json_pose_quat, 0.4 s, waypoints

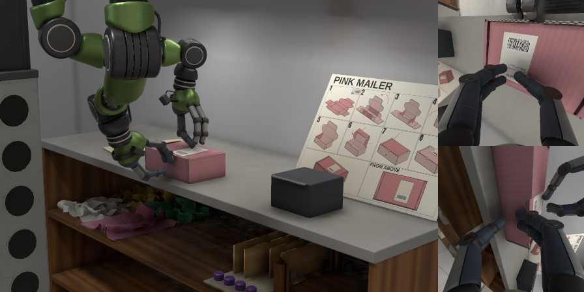R 330 -14 40, 87 -3 -50, 50 -2 87, 16, tips 0 -17 146, 12 15 146, -12 17 147. L 440 -7 87, -13 -50 -86, -3 87 -50, 11, tips 0 14 145, 12 -15 146, -12 -15 147. Base. Camera -735 -1424 476, 65 73 -21, 75 -67 0
{"right": {"position": [0.330, -0.014, 0.040], "rotation": [0.359, 0.622, 0.603, 0.348], "gripper": 0.016, "thumb": [0.000, -0.017, 0.146], "index": [0.012, 0.015, 0.146], "middle": [-0.012, 0.017, 0.147]}, "left": {"position": [0.440, -0.007, 0.087], "rotation": [0.068, -0.001, -0.964, 0.257], "gripper": 0.011, "thumb": [0.000, 0.014, 0.145], "index": [0.012, -0.015, 0.146], "middle": [-0.012, -0.015, 0.147]}, "base": [0.000, 0.000, 0.000]}

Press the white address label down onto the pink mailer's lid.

{"right": {"position": [0.331, -0.014, 0.039], "index": [0.012, 0.015, 0.147]}, "left": {"position": [0.412, -0.007, 0.082], "rotation": [0.066, -0.004, -0.964, 0.259], "gripper": 0.013, "thumb": [0.000, 0.016, 0.146]}}
